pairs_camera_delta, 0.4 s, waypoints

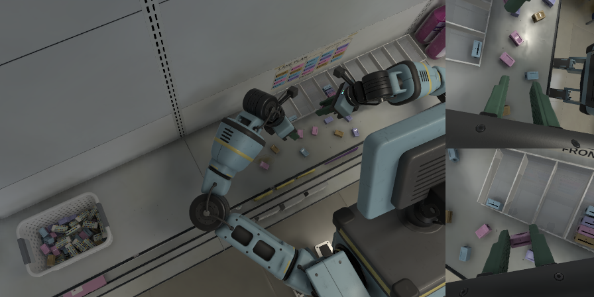R 319 -129 1186, -50 20 84, 46 -77 45, 28. L 211 -51 1132, 54 31 78, 40 72 -56, 31. Base. Camera 2136, 1 -34 -94

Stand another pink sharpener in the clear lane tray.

R: position x=+66 y=-83 z=+39 rotation rx=-6.3 ry=+21.8 rz=+17.0 grip=-5 | L: position x=+15 y=-3 z=+17 rotation rx=+21.2 ry=+3.6 rz=+42.7 | base forward=+0 left=+0 turn_left=+0.0
